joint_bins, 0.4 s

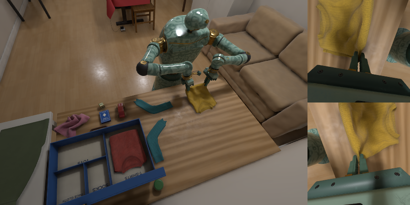R joints 119 41 -96 127 -118 87 -29, 481 -95 836, 17 21 -96, 98 0 18, 7. L joints 101 33 -75 125 115 -110 34, 475 65 834, 17 -20 -96, -98 0 -17, 7. Torso joints 136. Base. Camera 1035 -587 1677, -51 20 -84, 31 95 4

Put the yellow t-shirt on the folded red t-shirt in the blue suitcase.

147 124 138 103 149 142 101 13 152 123 136 100 155 119 114 12 128 128 128 128
